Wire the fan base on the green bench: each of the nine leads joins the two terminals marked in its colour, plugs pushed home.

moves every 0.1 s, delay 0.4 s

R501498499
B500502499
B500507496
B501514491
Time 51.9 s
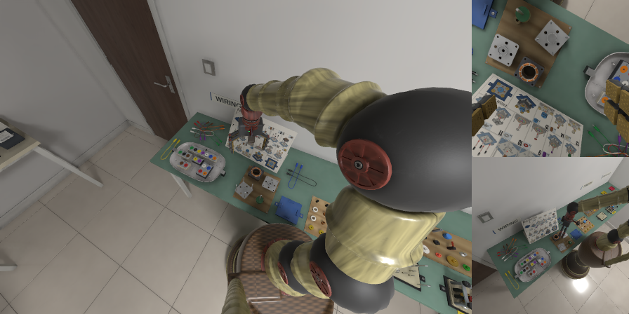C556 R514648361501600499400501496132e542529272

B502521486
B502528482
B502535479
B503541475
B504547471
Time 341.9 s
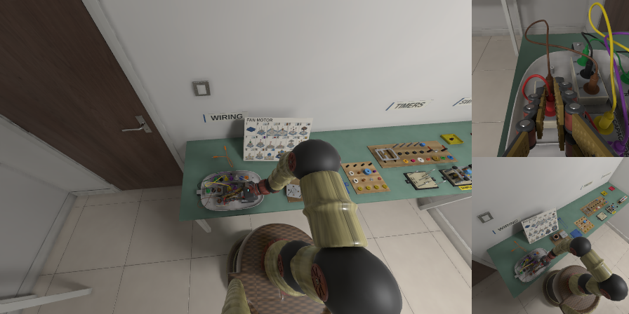C556 R488715325415552491489499599010e548579301

hold
hold
hold
R501501500
R501503500
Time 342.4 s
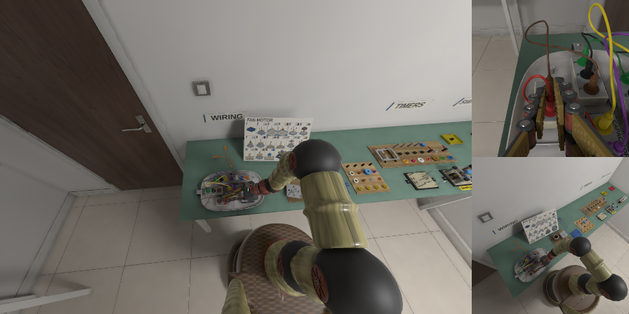C556 R488715324415552491489500599010e548578300

hold
hold
hold
R501503499
hold
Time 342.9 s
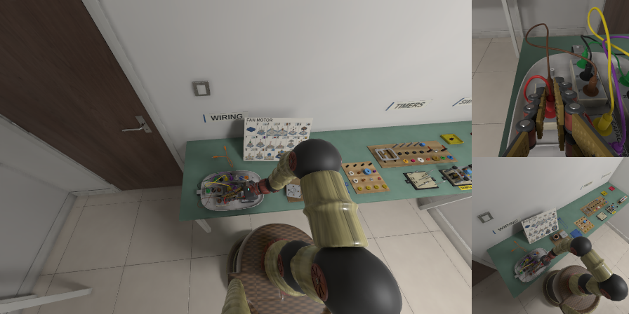C556 R488714325414551491489500599010e548579302

R501503499
hold
hold
R501503499
R501504500
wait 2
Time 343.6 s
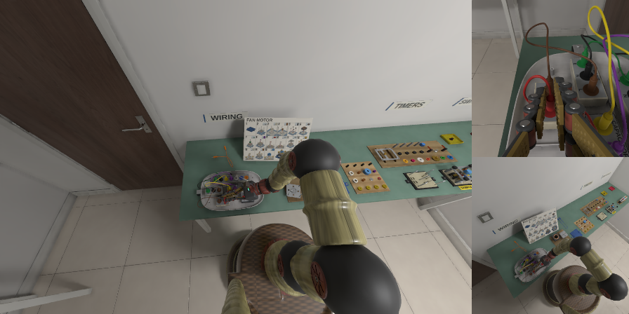C556 R488715325414550491489500599010e548579302

R501503499501501498510
R501504499501501498507
hold
hold
hold
R501502499
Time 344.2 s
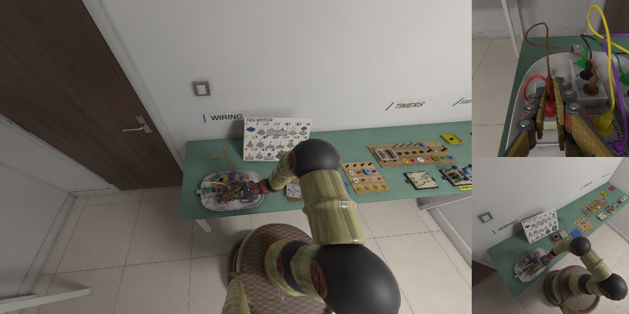C556 R488715325414550491489500599010e548580303

hold
hold
hold
hold
hold
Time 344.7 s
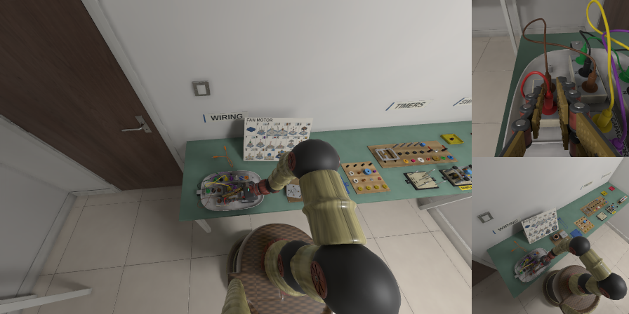C556 R488716325415551491490500599018e548580302

hold
R501499499500500501500
R501499499500503503500
R501499499500507504500
R501500498500507503500
R501502498500504502500
R501503499
